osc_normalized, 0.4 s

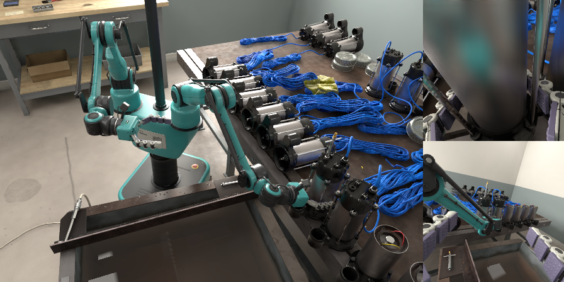R 477 329 352, -23 97 -1, 97 23 0, 116. L 289 896 85, -61 73 -31, 76 65 0, 95. Camera 1182 760 1031, -70 -27 -66, -37 93 2

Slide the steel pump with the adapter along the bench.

[0.003, 0.005, -0.003, 0.000, 0.000, 0.000, -1.00, -0.062, -0.105, 0.016, 0.000, 0.000, 0.000, -0.38]
